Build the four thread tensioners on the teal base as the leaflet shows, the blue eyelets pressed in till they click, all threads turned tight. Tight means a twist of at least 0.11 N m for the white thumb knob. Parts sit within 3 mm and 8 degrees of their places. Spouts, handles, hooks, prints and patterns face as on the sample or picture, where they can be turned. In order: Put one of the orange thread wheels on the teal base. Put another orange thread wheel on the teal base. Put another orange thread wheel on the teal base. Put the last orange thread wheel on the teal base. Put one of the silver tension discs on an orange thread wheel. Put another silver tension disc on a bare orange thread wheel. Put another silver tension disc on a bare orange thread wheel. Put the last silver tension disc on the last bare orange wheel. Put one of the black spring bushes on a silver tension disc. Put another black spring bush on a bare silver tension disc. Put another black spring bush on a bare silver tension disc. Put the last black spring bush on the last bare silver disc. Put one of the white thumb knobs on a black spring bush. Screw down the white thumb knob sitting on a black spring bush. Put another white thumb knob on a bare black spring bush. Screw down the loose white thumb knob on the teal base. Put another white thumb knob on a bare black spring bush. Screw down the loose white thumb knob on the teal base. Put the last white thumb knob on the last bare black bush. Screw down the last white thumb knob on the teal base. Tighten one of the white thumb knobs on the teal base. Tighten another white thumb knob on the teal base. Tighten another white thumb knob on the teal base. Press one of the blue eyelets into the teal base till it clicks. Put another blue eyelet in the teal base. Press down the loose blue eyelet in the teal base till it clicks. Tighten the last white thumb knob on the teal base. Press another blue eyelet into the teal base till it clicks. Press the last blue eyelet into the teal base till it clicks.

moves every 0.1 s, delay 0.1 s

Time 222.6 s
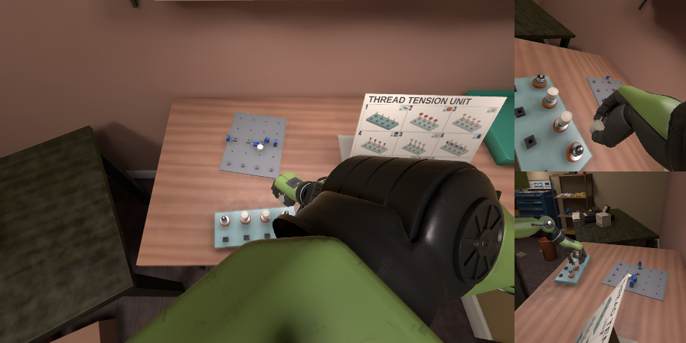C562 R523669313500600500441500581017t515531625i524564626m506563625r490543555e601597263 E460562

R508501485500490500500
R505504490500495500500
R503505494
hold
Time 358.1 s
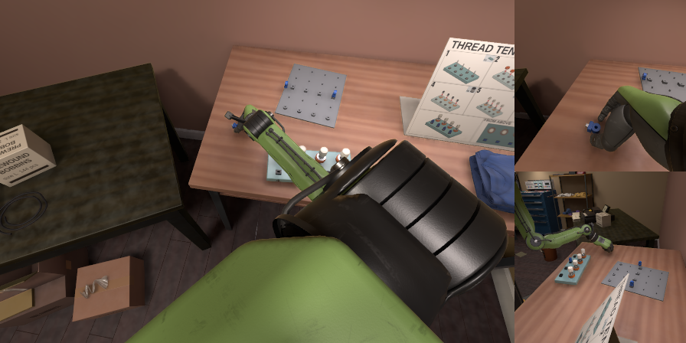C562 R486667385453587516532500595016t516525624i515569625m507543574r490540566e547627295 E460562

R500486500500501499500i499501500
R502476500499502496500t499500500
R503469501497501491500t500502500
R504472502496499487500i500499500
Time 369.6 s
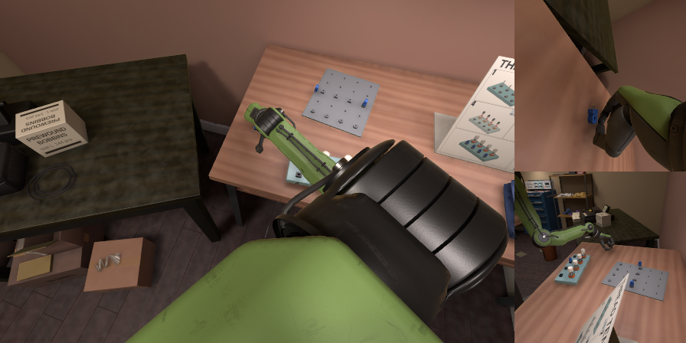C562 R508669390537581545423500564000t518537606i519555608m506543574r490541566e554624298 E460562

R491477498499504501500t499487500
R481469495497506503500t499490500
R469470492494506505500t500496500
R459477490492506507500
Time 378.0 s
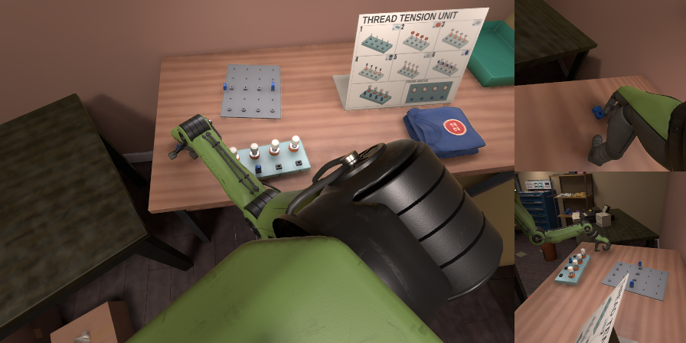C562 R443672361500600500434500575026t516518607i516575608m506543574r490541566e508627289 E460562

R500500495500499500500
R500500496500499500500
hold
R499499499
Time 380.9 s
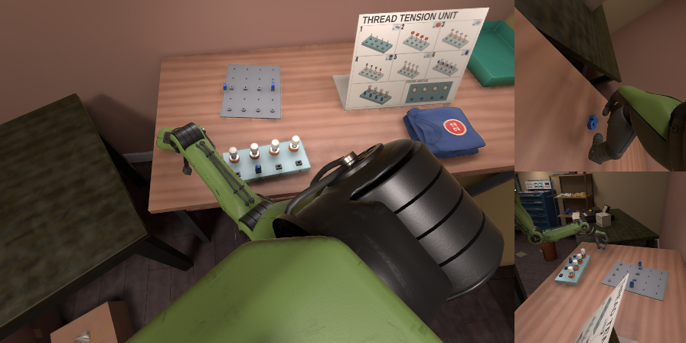C562 R437666362509587549402499519023t516520606i517574607m506543575r490540567e505628283 E460562

R497499500507495499500
R498500500505497500500
R499505500
R500510500
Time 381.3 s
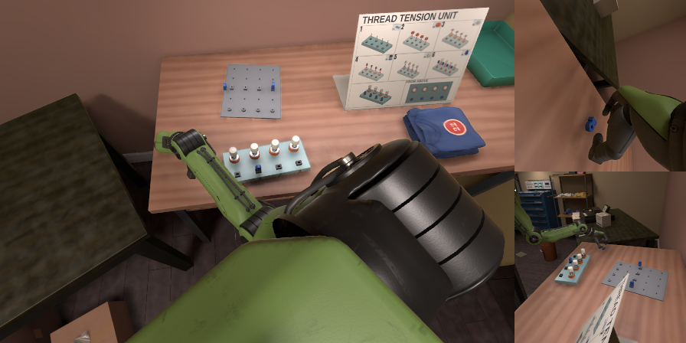C562 R436666363505580560401498510023t516520606i517574607m506543575r490540567e506629280 E460562

R500510500
R500509500
R500506500
R500504500
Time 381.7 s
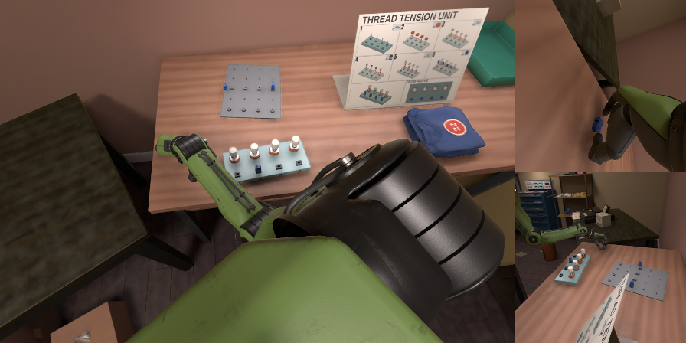C562 R436670363505580560401498510023t516520606i517574607m506543575r490540567e506629280 E460562

R500502500
hold
Rt500500501
hold
R500501500500500500500i500499500
R500501500
Rt501504500i500496500
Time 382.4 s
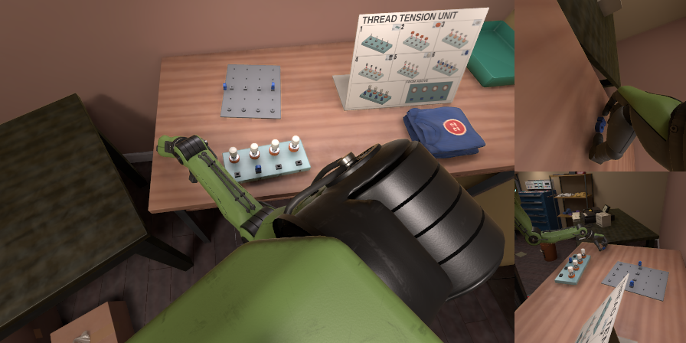C562 R436671363505580560401498511023t516521606i517573607m506543575r490540567e506629280 E460562

Rt501505500i500495500
hold
Ri501495500
Rt500498500i500499500
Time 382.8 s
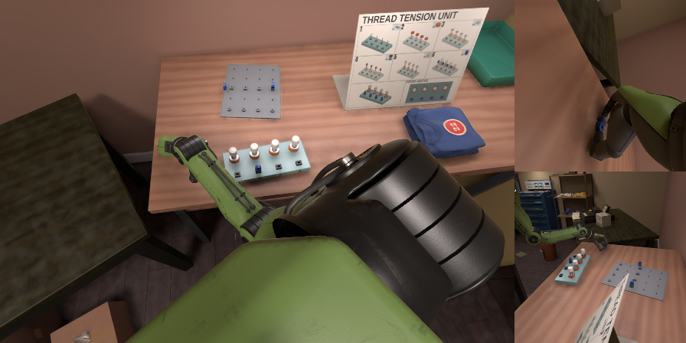C562 R436671363505580560401498511016t516525606i517569608m506543575r490540567e506629280 E460562

Rt500500499i500498499m500500498r500500498
Rt500502499i500497499m500500497r500500497
Rt501504499m500500497r500500497
Rt501503500i501496500m500500497r500500497
Ri501496499m500500497r500500497
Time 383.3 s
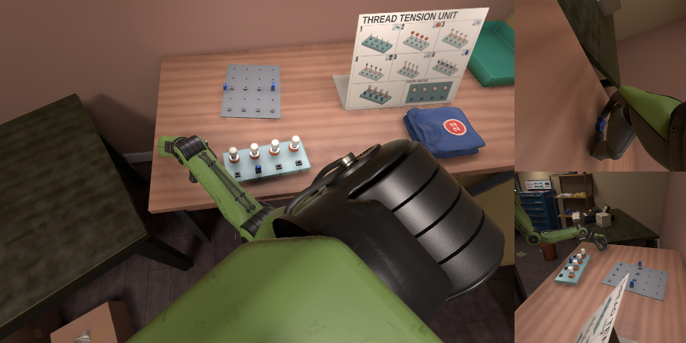C562 R436671363505580560401498511016t516525606i517568607m506543572r490540564e506629280 E460562

Rm500500497r500500497
Rt500503500i500495499m500500497r500500497
Rm500500497r500501497
hold
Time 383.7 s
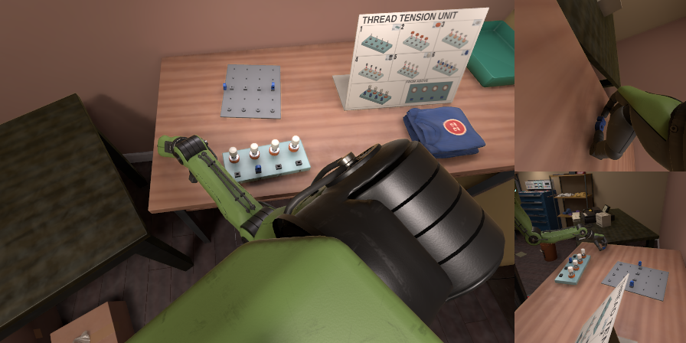C562 R436671363505580560401498511015t517525606i517568608m506544568r490541560e506629280 E460562

Rm500501498
Rm500501498r500501499
R500499501
R500497501499500499500
R500495501494503500500i501496498
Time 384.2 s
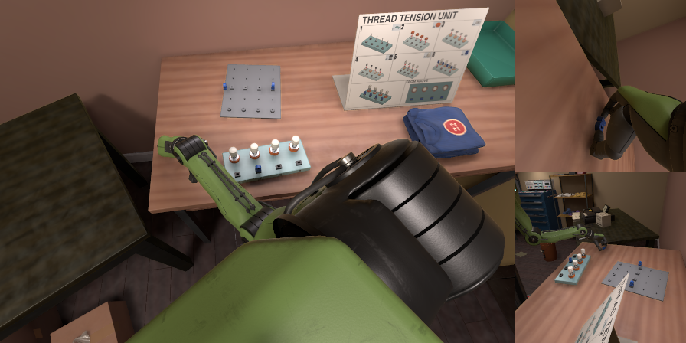C562 R436671363505580560401499510016t517525607i517567608m506545565r490542557e506629280 E460562

R500494501488507501500t500501499i500497499m500500501r500500501
R500496501486510502500m500500502r500499502
R500498501487511502500
R500500500487511503500t501502499i501497499m500499502
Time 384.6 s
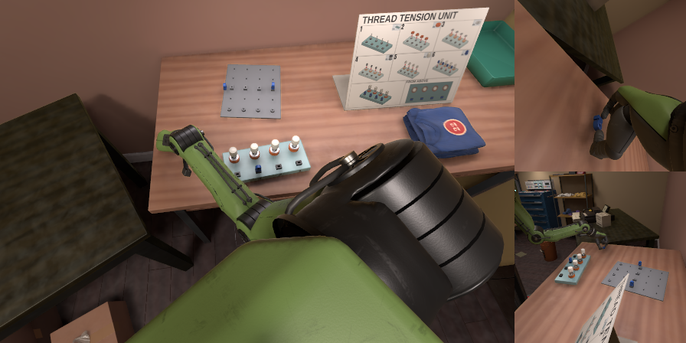C562 R436669362510590542403500524013t517526606i518565607m506545566r490541559e504627285 E460562

R500499500488512504500i500498500r500500501
R500500501489513504500t501502501i500498501m500499508r500499507
R500500501489513504500t500500501i500500501m500500507
R500500501490513504500t500502500i501498499m500500504r500499503
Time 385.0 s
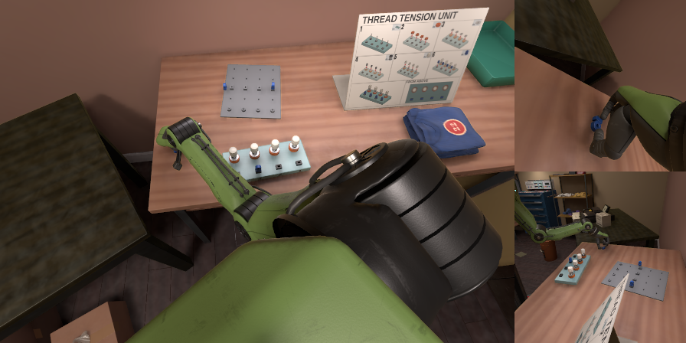C562 R436670362511596526408500540010t518528606i518563608m506543571r490540563e503626288 E460562

R500500500490514505500t500503499i500497498m500500497r500500497
R500500500491514506500i500497499r500500497
R501500500492514506500m500500497r500500497
R501500500492514506500m500500497r500501498
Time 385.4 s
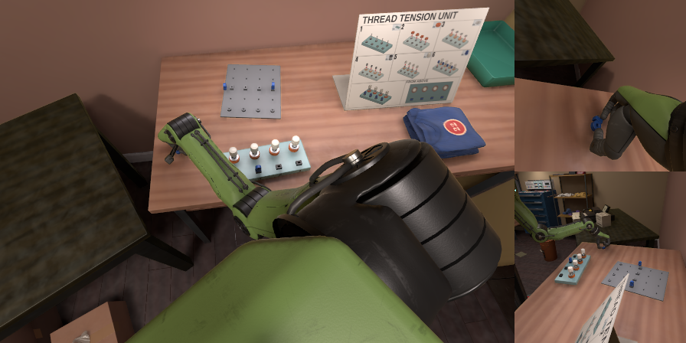C562 R436670361507599510419500558010t518529607i518564608m506543570r490540563e502625290 E460562

R500500500492514506500r500501498
R500501501493515507500
R501501501493515507500
R501501500493514508500
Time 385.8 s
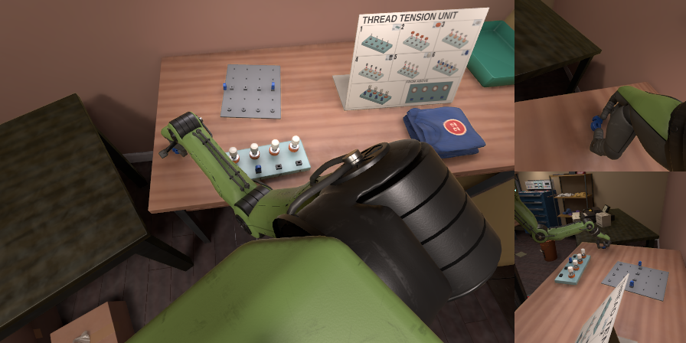C562 R436670361496600497436500576009t518529606i518564608m506543568r490541560e503625291 E460562

R501501500494514508500
R501501500495514508500m500501499r500501499
R501501500495514509500
R500501500495514510500
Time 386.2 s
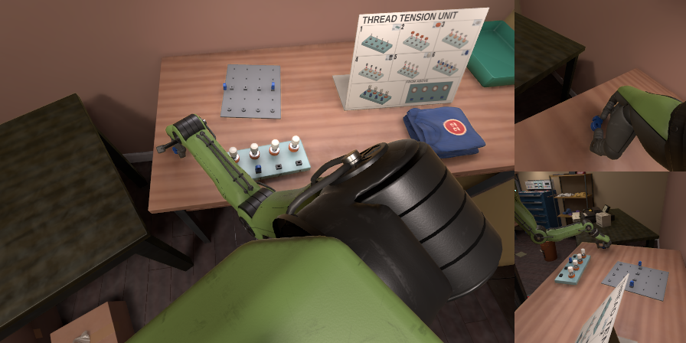C562 R435670361482598491453500588010t518529606i518564608m506544567r490542560e506626290 E460562

R500500500495514510500
R501500500496513510500t499503499i501496499m500500499r500500499
R501500500496513511500t500503499i500497499
R500501499497513512500t500503499i500497499m500500499r500500499
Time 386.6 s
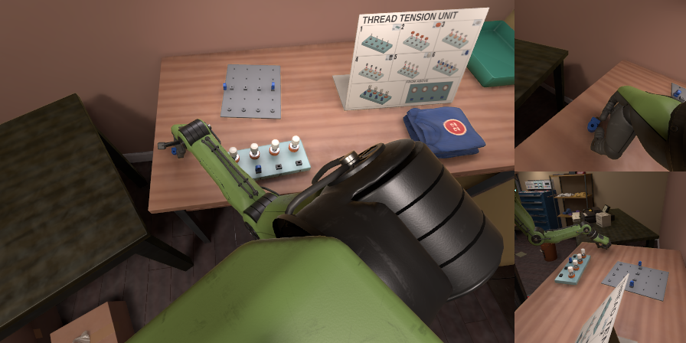C562 R435670361465593490473500596005t517532605i518560607m506544566r490542559e509628287 E460562

R500500500498512512500t500503501i500497501m500500508r500498507
R500500499498512513500t500503502i500497502
R500500500498511512500t500503501i500497501m500500507r500499506
R501501499499506507500t500503500i501495500
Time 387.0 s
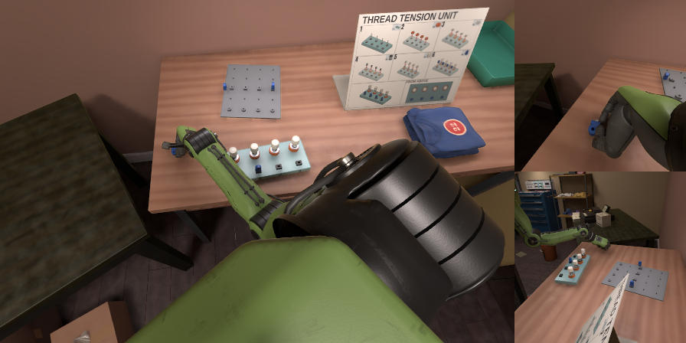C562 R434670361446584494490500599000t517535607i518556608m506544574r490540565e512630283 E460562

R500501500t500503500i501495500
Rt500503500
Rt500500499i500499499
R500500500500500500500t500503497i500497497m500500497r500500497
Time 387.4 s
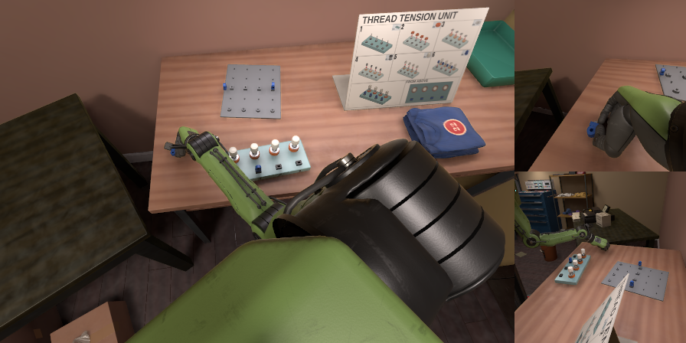C562 R434670361444583495491500600000t517536607i519554609m506544574r490540566e512630283 E460562

R500498500
R500496500500499499500t501505498i501495498m500500497r500500497
R500493500500497496500m500500497r500500497
R499489501501495494500m500500497
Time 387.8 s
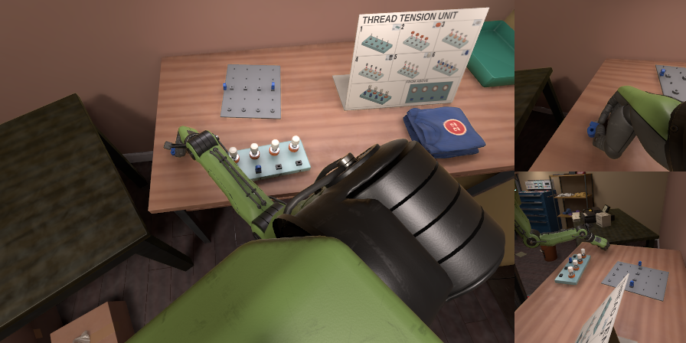C562 R434669361446584495490500600000t518536606i519554608m506544571r490540563e512630283 E460562

R499487500501494493500m500500497r500500497
R499486500501493492500
R499488500501493492500m500500497r500501498
R500492500501494494500
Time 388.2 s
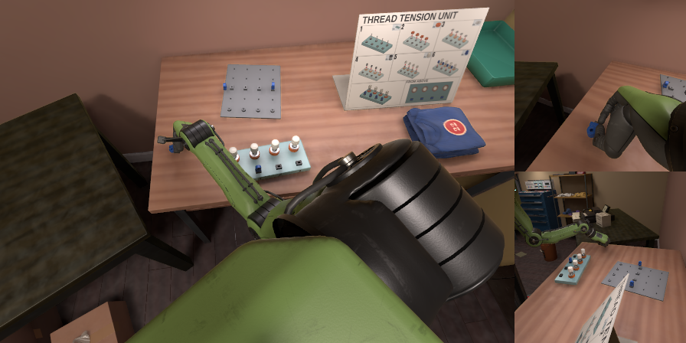C562 R435663361456589491481500598000t518536607i519553609m506544568r490540559e510629285 E460562

R500495500501496497500
Ri501495497m500501498r500501499
hold
hold
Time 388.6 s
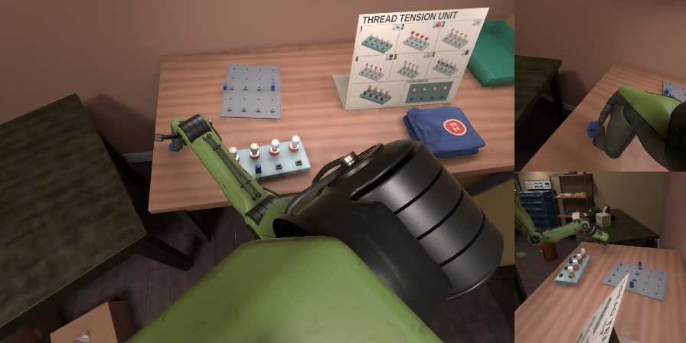C562 R435662361460591490476500597000t518536607i519553609m507545565r490542558e509628287 E460562

R500500500500500500500
Rt501500504i499502505m500500501
Rt501486514i496520515m500499503r500500501
Rt494466517i495542516m500500506r500499504
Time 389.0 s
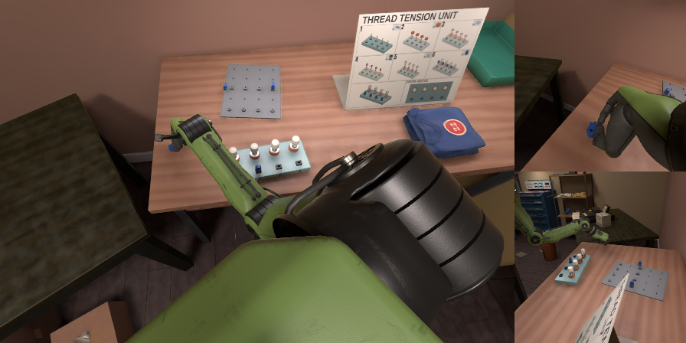C562 R435662361460591490476500597003t518534612i518559616m506544565r490542558e509628287 E460562

Rt499460512i497546508m500500506r500498507
Rt500467503i500528500m500500506r500498507
Rt501483499i501511498m500499505
Rt499492498i501504499
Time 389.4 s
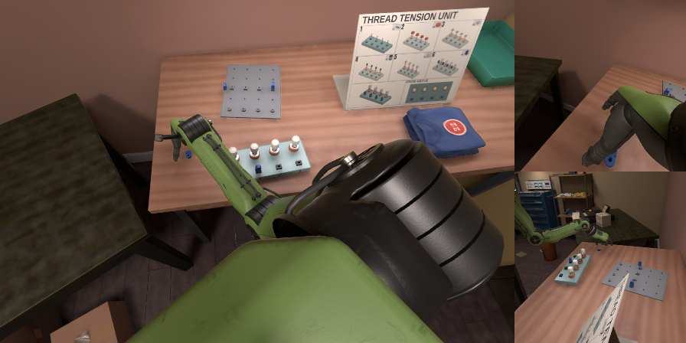C562 R435662361460591490476500597068t517490624i515603625m506544573r490540566e509628287 E460562

Ri500502499m500500501
Rt499506501i500495501
R499500500500498498500t499515501i499488501
R498500500501496496500t500515501i500484501
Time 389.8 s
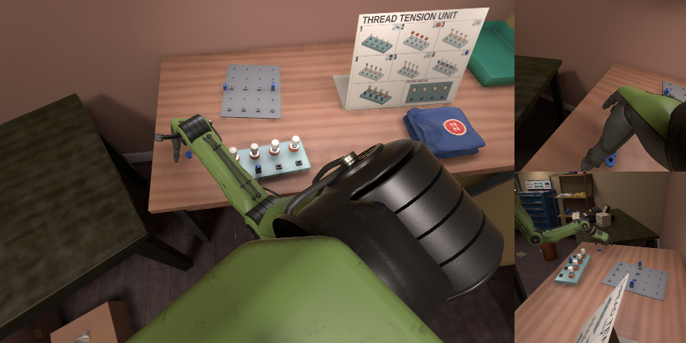C562 R435662361461591490476500597065t515492624i515601625m506544574r490540566e509628287 E460562

R497499500502492494500t500511500i500487500
R497498500503489491500t500511500i500488500
R497499500504487490500t500513500i500487500
R497499500504487491500t500512500i500488500
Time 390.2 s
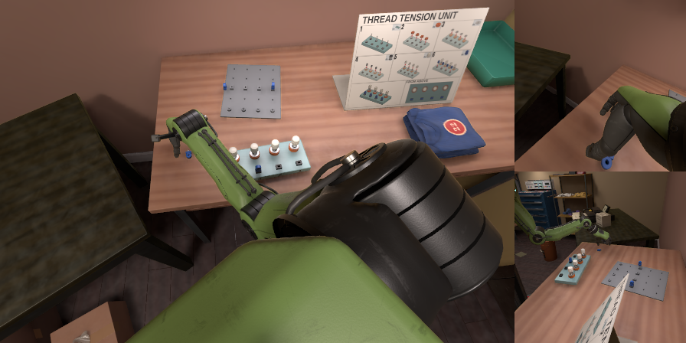C562 R434662361474596489461500592036t515511625i515581625m506544574r490540566e505626289 E460562

R497499499504487491500t500510500i500488500
R497499499505486491500t500509500i500495500
R497499499506486492500t500508500i500495500
R498499499506486492500t500500499
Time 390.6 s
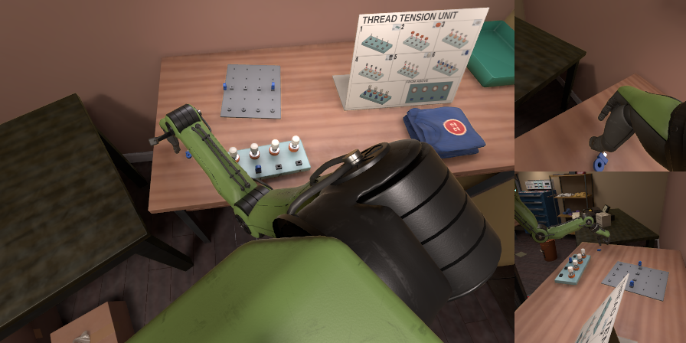C562 R434661361488599492445500583020t515522625i515571625m507544574r490540566e503625291 E460562

R498500499506486492500t500504499i500491499m500500498r500501498
R497500499506486493500t500501500i500499500m499500500r500501500
R497500498506486494500t500506499i500497499m500500499r500500499
R498499498507486494500t500501500i500502500m500500501r500500501
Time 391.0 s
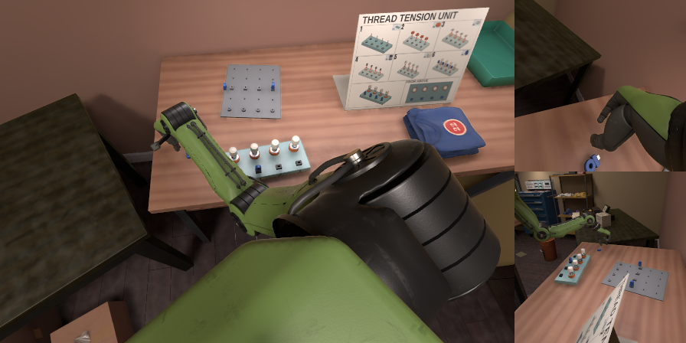C562 R433661360501600501426500568014t515526624i515566625m506544573r490541565e500624292 E460562

R498499498508486494500t500501500i500498500
R498499498508486494500t500504499i500494499m500500498r500500498
R499500497508486495500t501507498i501491498m500500497r500500497
R499500497508486495500t500499501i500504501m500500501r500500501
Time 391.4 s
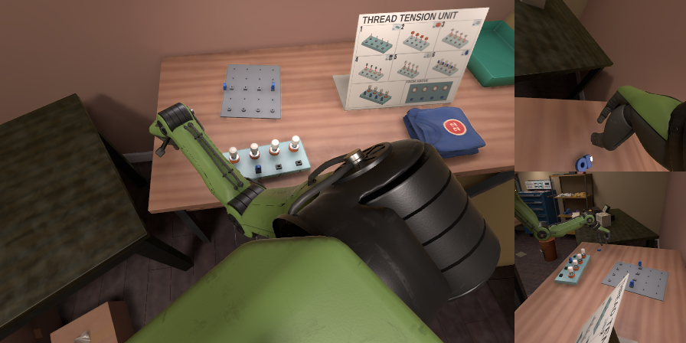C562 R433661360508599514414500550006t515531623i516560624m506544572r490541564e499624290 E460562

R498501497509486495500
R498500498510487496500i499507501
R499500498510487497500t500498500
R499500498511488497500
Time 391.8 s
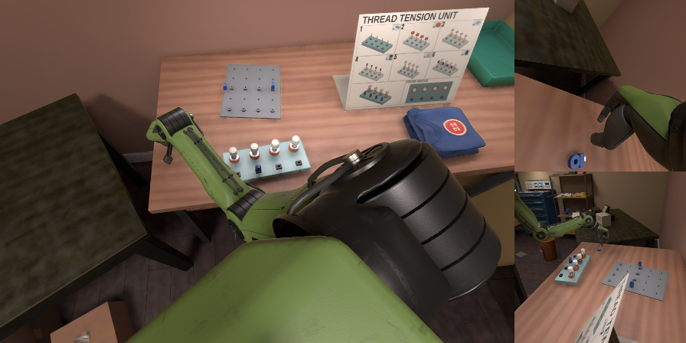C562 R432661360510595530405500532013t515527625i515567625m506544574r490541566e499625287 E460562

R500501497511488497500
R500501497511488497500
R499500497511490498500
R499500498509493499500
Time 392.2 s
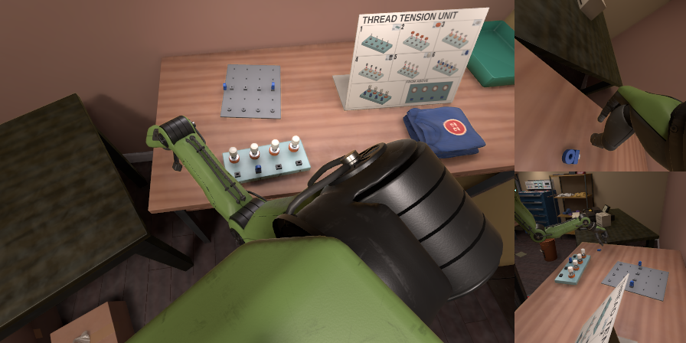C562 R432661359507588547401500515014t515526624i515567625m506544574r490541566e501627283 E460562

R500501499506495499500
R500502499505497499500
R500506499506496500500
R500511499508496500500
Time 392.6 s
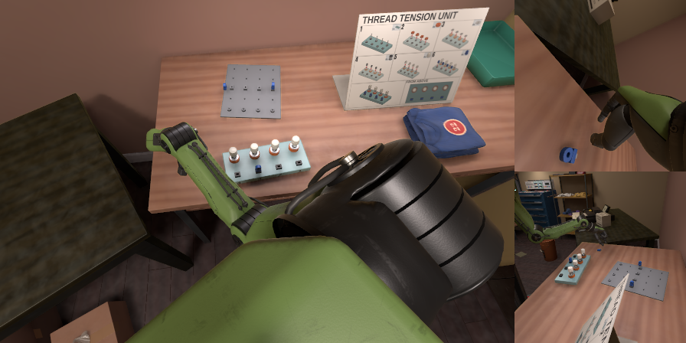C562 R432662359504583555400500508014t515526624i515567625m506544574r490541566e502628280 E460562

R501512498508496499500
R501511498507496499500
R500509499505498500500
R499506500
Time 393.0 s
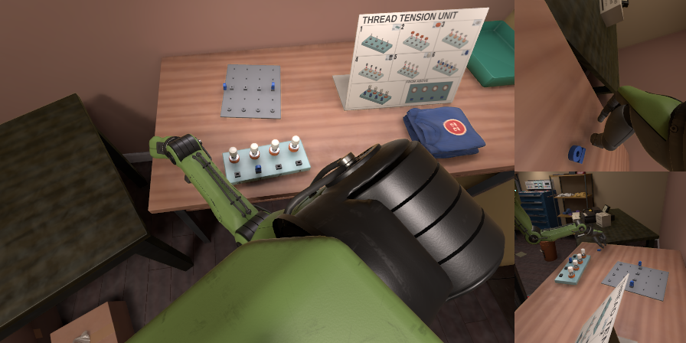C562 R432667359502577564400500503014t515526624i515567625m506544574r490541566e504629277 E460562

R499503500501500500500
R500502500
hold
hold
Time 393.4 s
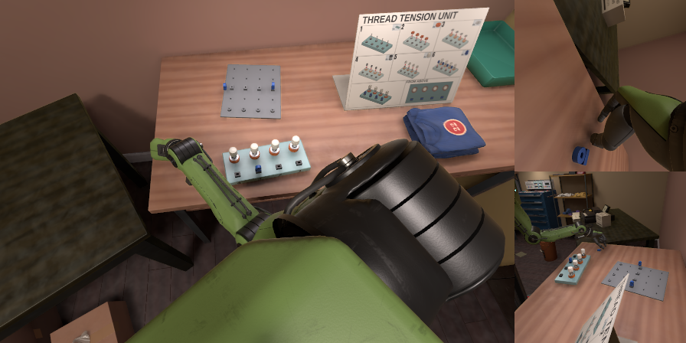C562 R432668359502577564400500503014t515526624i515567625m506544574r490541566e504629277 E460562

hold
R500498500
R500495499
R502490499501499500500
R505487498
R510490497502500500500
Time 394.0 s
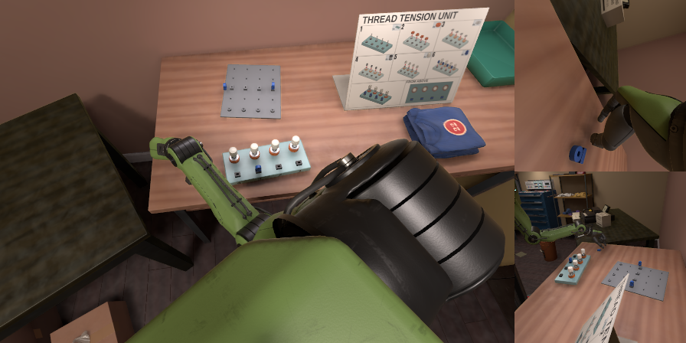C562 R432664359501576565400500502014t515526624i515567625m506544574r490541566e505629276 E460562

R515496496503500500500
R517499496504500500500
R518500496504500500500
R518502496504501500500
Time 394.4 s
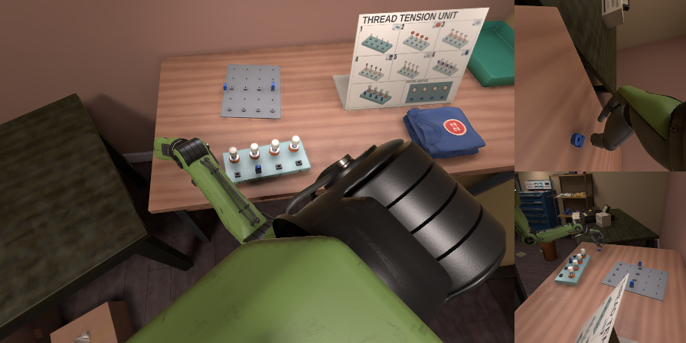C562 R438662357501573568400500502014t515526624i515567625m506544574r490541566e510631271 E460562

R516503496504501500500
R511507497
R506510499
R502509500501500500500
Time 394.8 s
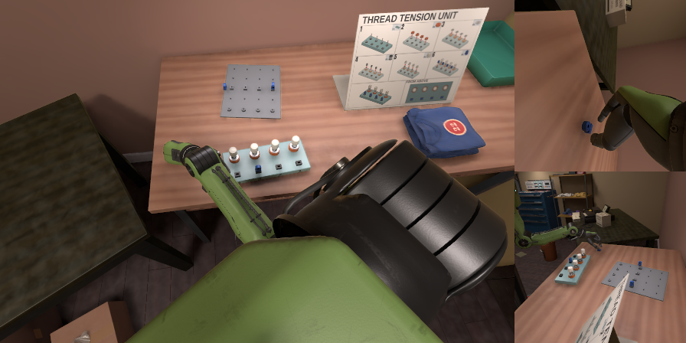C562 R444664356502570571400500503014t515526624i515567625m506544574r490541566e515633268 E460562

R501506500
R500504500
R500504500
R500503500
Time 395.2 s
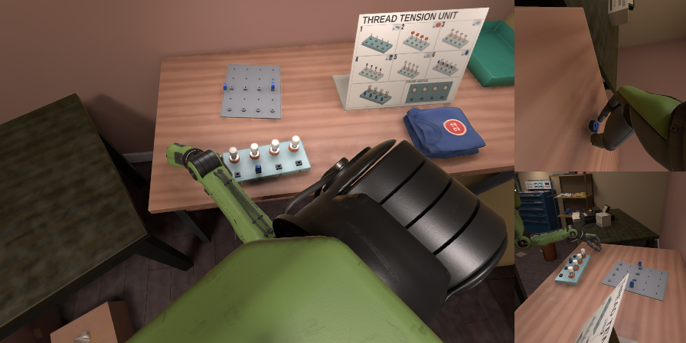C562 R445667356502569572400500503014t515526624i515567625m506544574r490541566e515633268 E460562

R500502500
hold
hold
R500500499
R500501498
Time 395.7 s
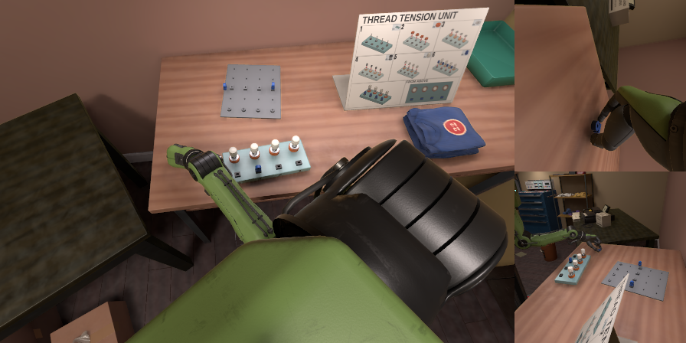C562 R445668356502569572400500503014t515526624i515567625m506544574r490541566e515633268 E460562

hold
hold
R500500499
hold
Rt501504500i500497500
